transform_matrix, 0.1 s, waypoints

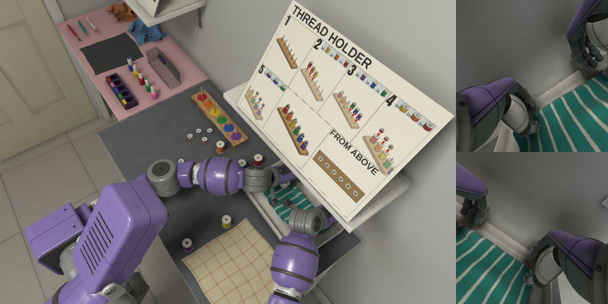R 794 -205 42, 17 -1 -99, 98 -9 17, 29, tips 15 25 124, 21 69 126, 4 69 125, -13 69 122. L 810 -45 37, 33 -3 -94, -94 9 -33, 29, tips 15 -25 124, 21 -69 125, 4 -69 125, -13 -69 122. Base. Camera 274 -368 1081, 34 45 -83, 79 -61 0
right matrix: 0.095 0.982 0.166 0.794 0.995 -0.095 -0.010 -0.205 0.005 0.166 -0.986 0.042; gripper: 0.029; thumb: 0.015 0.025 0.124; index: 0.021 0.069 0.126; middle: 0.004 0.069 0.125; ring: -0.013 0.069 0.122
left matrix: -0.095 -0.940 0.327 0.810 -0.995 0.090 -0.029 -0.045 -0.002 -0.329 -0.944 0.037; gripper: 0.029; thumb: 0.015 -0.025 0.124; index: 0.021 -0.069 0.125; middle: 0.004 -0.069 0.125; ring: -0.013 -0.069 0.122
base: 0.000 0.000 0.000

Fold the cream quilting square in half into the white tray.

right matrix: 0.096 0.984 0.150 0.791 0.995 -0.096 -0.010 -0.205 0.005 0.150 -0.989 0.050; gripper: 0.031; thumb: 0.015 0.023 0.124; index: 0.021 0.068 0.126; middle: 0.004 0.070 0.125; ring: -0.013 0.068 0.121
left matrix: -0.096 -0.931 0.353 0.817 -0.995 0.090 -0.032 -0.046 -0.002 -0.355 -0.935 0.039; gripper: 0.028; index: 0.021 -0.068 0.125; middle: 0.004 -0.068 0.125
